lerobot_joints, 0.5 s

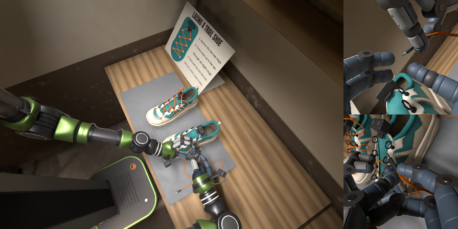R joints 12 2 81 83 -102 46, 508 -93 139, 37 72 -59, 45 -69 -56, 0, tips 0 -8 145, 12 4 144, -12 -21 97. L joints -32 -9 77 105 -11 -80, 517 -50 144, 88 -39 27, 3 -53 -85, 14, tips 0 16 130, 12 -15 131, -12 -16 130. Torso joints 743. Base. Camera 361 -136 800, 19 37 -91, 89 -45 0
{"right_j1.pos": 12.2, "right_j2.pos": 1.7, "right_j3.pos": 81.2, "right_j4.pos": 83.4, "right_j5.pos": -101.6, "right_j6.pos": 45.7, "right_grip.pos": 0, "right_thumb_x.pos": 0.0, "right_thumb_y.pos": -7.7, "right_thumb_z.pos": 144.8, "right_index_x.pos": 11.5, "right_index_y.pos": 4.0, "right_index_z.pos": 144.0, "right_middle_x.pos": -11.5, "right_middle_y.pos": -21.5, "right_middle_z.pos": 97.4, "left_j1.pos": -31.6, "left_j2.pos": -9.2, "left_j3.pos": 76.6, "left_j4.pos": 104.6, "left_j5.pos": -10.6, "left_j6.pos": -79.8, "left_grip.pos": 11, "left_thumb_x.pos": 0.0, "left_thumb_y.pos": 16.2, "left_thumb_z.pos": 129.7, "left_index_x.pos": 11.5, "left_index_y.pos": -15.1, "left_index_z.pos": 131.0, "left_middle_x.pos": -11.5, "left_middle_y.pos": -15.5, "left_middle_z.pos": 130.5, "t1.pos": 743.1, "forward.pos": 0.0, "left.pos": 0.0, "turn_left.pos": 0.0}

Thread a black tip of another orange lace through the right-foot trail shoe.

{"right_j1.pos": 11.1, "right_j2.pos": 1.5, "right_j3.pos": 80.4, "right_j4.pos": 78.8, "right_j5.pos": -101.5, "right_j6.pos": 39.5, "right_grip.pos": 0, "right_thumb_x.pos": 0.0, "right_thumb_y.pos": -3.9, "right_thumb_z.pos": 143.3, "right_index_x.pos": 11.5, "right_index_y.pos": -0.2, "right_index_z.pos": 141.9, "right_middle_x.pos": -11.5, "right_middle_y.pos": -22.0, "right_middle_z.pos": 97.1, "left_j1.pos": -18.7, "left_j2.pos": -11.4, "left_j3.pos": 83.6, "left_j4.pos": 77.6, "left_j5.pos": -36.6, "left_j6.pos": -45.5, "left_grip.pos": 11, "left_thumb_x.pos": 0.0, "left_thumb_y.pos": 16.5, "left_thumb_z.pos": 129.8, "left_index_x.pos": 11.5, "left_index_y.pos": -15.2, "left_index_z.pos": 130.9, "left_middle_x.pos": -11.5, "left_middle_y.pos": -15.3, "left_middle_z.pos": 130.8, "t1.pos": 743.1, "forward.pos": 0.0, "left.pos": -0.1, "turn_left.pos": 0.0}
